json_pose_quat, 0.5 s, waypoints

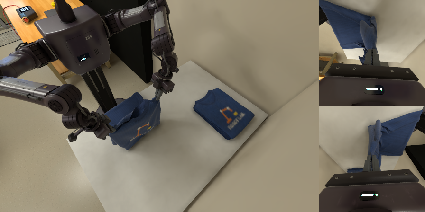R 579 -141 312, 0 34 -94, -100 -1 0, 3. L 577 132 311, 0 -34 -94, 100 1 0, 2. Base. Camera 928 -159 942, -41 35 -84, 65 76 0
{"right": {"position": [0.579, -0.141, 0.312], "rotation": [0.122, -0.699, 0.694, 0.123], "gripper": 0.003}, "left": {"position": [0.577, 0.132, 0.311], "rotation": [0.123, 0.694, 0.699, -0.123], "gripper": 0.002}, "base": [0.000, 0.000, 0.000]}

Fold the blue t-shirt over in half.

{"right": {"position": [0.584, -0.141, 0.308], "rotation": [0.121, -0.698, 0.695, 0.123], "gripper": 0.001}, "left": {"position": [0.582, 0.133, 0.305], "rotation": [0.123, 0.693, 0.699, -0.123], "gripper": 0.000}}
